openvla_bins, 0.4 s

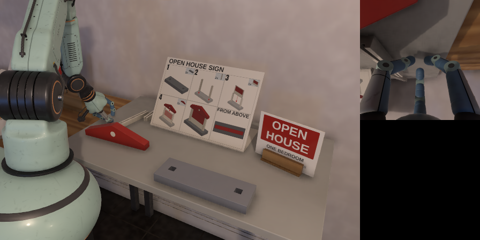R -309 -14 1261, 34 53 78, -44 -64 63, 21, tips 0 -19 147, 16 9 147, -16 9 147. Base. Camera 595, 0 -89 -46

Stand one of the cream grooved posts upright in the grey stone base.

152 107 92 109 128 144 76 128 127 128 129 129 128 127 128 128 128 128 128
